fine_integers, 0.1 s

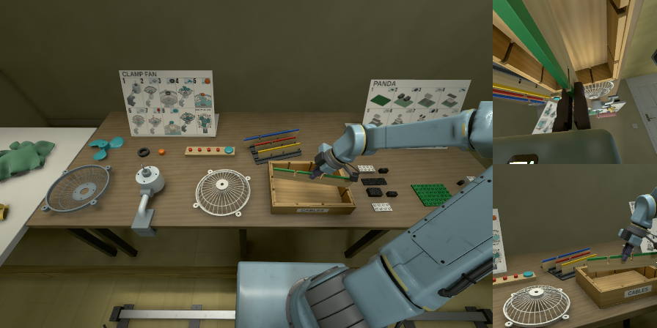R 436 -37 128, 7 42 -91, -99 14 -1, 4. Camera 17 186 674, 65 1 -76, 2 -100 0
43571,-3659,12772,-18218,21029,3957,401

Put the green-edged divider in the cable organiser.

42072,-4347,12108,-19593,19950,4256,0
